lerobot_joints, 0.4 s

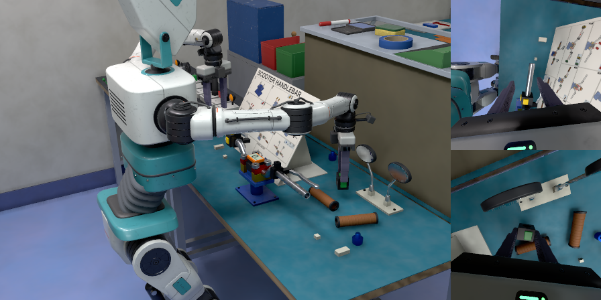R joints 89 24 -100 54 -85 81 -122, 610 -218 86, 1 0 -100, -47 -88 0, 45. L joints 117 57 -99 125 -70 93 -8, 352 221 246, 1 -1 -100, 96 26 0, 61. Torso joints 335. Base. Camera -406 -1523 930, 37 83 -41, 90 -43 -5
{"right_j1.pos": 88.7, "right_j2.pos": 23.9, "right_j3.pos": -99.6, "right_j4.pos": 54.1, "right_j5.pos": -85.2, "right_j6.pos": 80.8, "right_j7.pos": -122.3, "right_grip.pos": 35, "left_j1.pos": 117.2, "left_j2.pos": 57.1, "left_j3.pos": -99.1, "left_j4.pos": 124.7, "left_j5.pos": -70.2, "left_j6.pos": 92.6, "left_j7.pos": -7.9, "left_grip.pos": 48, "t1.pos": 335.1, "forward.pos": 0.0, "left.pos": 0.0, "turn_left.pos": 0.0}

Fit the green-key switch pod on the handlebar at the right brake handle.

{"right_j1.pos": 92.6, "right_j2.pos": 33.8, "right_j3.pos": -101.8, "right_j4.pos": 66.0, "right_j5.pos": -83.9, "right_j6.pos": 81.2, "right_j7.pos": -112.7, "right_grip.pos": 28, "left_j1.pos": 117.2, "left_j2.pos": 57.1, "left_j3.pos": -99.1, "left_j4.pos": 124.7, "left_j5.pos": -70.3, "left_j6.pos": 92.5, "left_j7.pos": -7.8, "left_grip.pos": 48, "t1.pos": 335.6, "forward.pos": 0.0, "left.pos": 0.0, "turn_left.pos": 0.0}
